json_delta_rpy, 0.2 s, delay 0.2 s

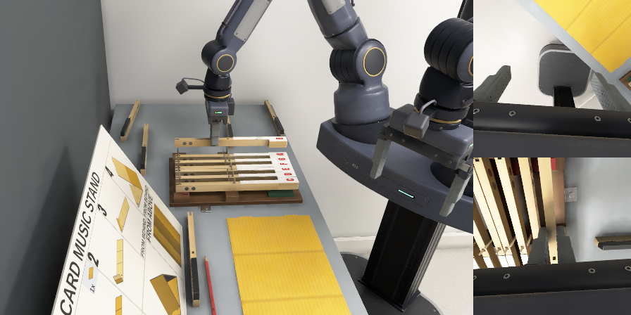R 361 -395 865, 0 0 -100, -57 -82 0, 11. L 428 145 1057, 0 0 -100, 0 -100 0, 110. Base. Camera 1021 337 1444, -60 -59 -54, -73 68 7

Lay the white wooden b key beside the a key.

{"right": {"position": {"x": -0.1, "y": 0.0, "z": -12.0}, "grip": 0.00}}
